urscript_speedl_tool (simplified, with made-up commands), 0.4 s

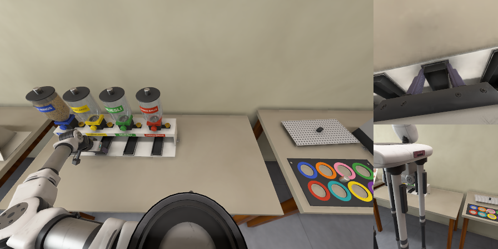R -491 705 420, 0 96 30, -100 0 1, 52. Base. Head 1 49. Camera 731, 0 75 66, 100 0 0

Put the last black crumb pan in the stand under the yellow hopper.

speedl(in_tool([-0.006, 0.000, -0.002, 0.01, 0.03, 0.01]), a=5)
rq_move(104)
set_base([0.000, 0.000, 0.000])
set_head([0.00, 0.00])
